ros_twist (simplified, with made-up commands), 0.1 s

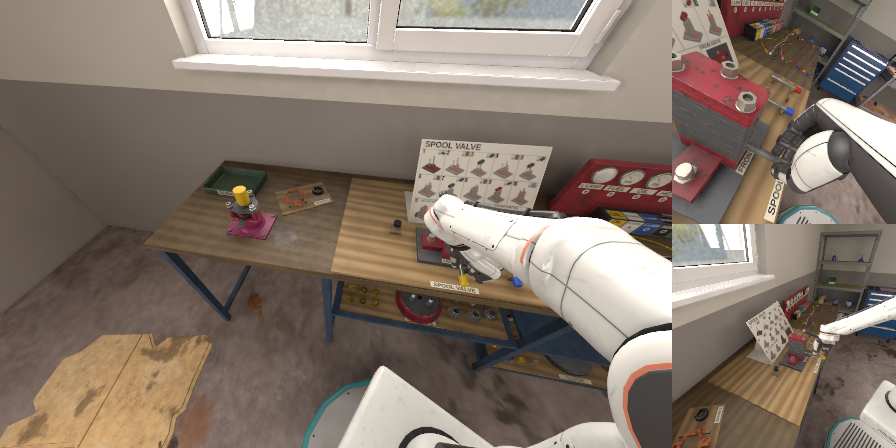R 542 105 96, 17 7 -98, 41 -91 0, 7, tips 22 52 176, 34 80 178, 10 80 178, -14 60 80, -31 59 72. Base. Camera 6 203 687, 56 40 -73, 58 -82 0

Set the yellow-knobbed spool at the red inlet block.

twist: {linear: {x: 0.036, y: 0.016, z: -0.001}, angular: {x: 0.02, y: -0.02, z: -0.01}}
gripper: {position: 0.000}
thumb: {thumb_x: 0.000, thumb_y: 0.000, thumb_z: 0.000}
index: {index_x: 0.000, index_y: 0.000, index_z: 0.000}
middle: {middle_x: 0.000, middle_y: 0.000, middle_z: 0.000}
ring: {ring_x: 0.000, ring_y: 0.000, ring_z: 0.000}
little: {little_x: 0.000, little_y: 0.000, little_z: 0.000}
cmd_vel: {linear: {x: 0.000, y: 0.000}, angular: {z: 0.00}}
